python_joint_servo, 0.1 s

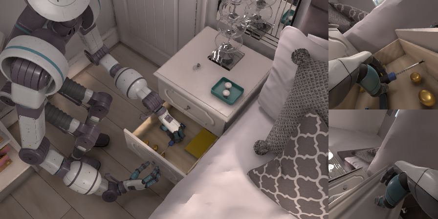R joints 19 13 -3 70 -20 58 99, 512 -183 384, 46 89 0, 82 -43 38, 50, tips 27 21 154, 34 91 155, 9 91 154. L joints 29 17 -29 103 1 -36 13, 589 23 374, 23 -11 -97, -88 39 -26, 25, tips 21 -34 153, 33 -77 154, 9 -80 154. Torso joints 269. Base. Camera 793 -896 2018, -15 55 -82, 97 23 -3
right.servo_j([0.336, 0.222, -0.058, 1.216, -0.352, 1.012, 1.731])
right.gripper.move(0.050)
right.move_thumb(0.027, 0.021, 0.154)
right.move_index(0.034, 0.091, 0.155)
right.move_middle(0.009, 0.091, 0.154)
left.servo_j([0.498, 0.301, -0.512, 1.800, 0.021, -0.631, 0.222])
left.gripper.move(0.025)
left.move_thumb(0.021, -0.034, 0.153)
left.move_index(0.033, -0.077, 0.154)
left.move_middle(0.009, -0.080, 0.154)
torso.move(0.269)
base.move(0.000, 0.000, 0.000)

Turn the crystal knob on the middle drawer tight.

right.servo_j([0.358, 0.228, -0.057, 1.199, -0.349, 1.012, 1.733])
right.gripper.move(0.037)
right.move_thumb(0.017, 0.035, 0.152)
right.move_index(0.034, 0.092, 0.154)
right.move_middle(0.009, 0.092, 0.154)
left.servo_j([0.498, 0.298, -0.512, 1.800, 0.021, -0.631, 0.223])
left.gripper.move(0.010)
left.move_thumb(0.026, -0.073, 0.138)
left.move_index(0.031, -0.061, 0.148)
left.move_middle(0.008, -0.062, 0.146)
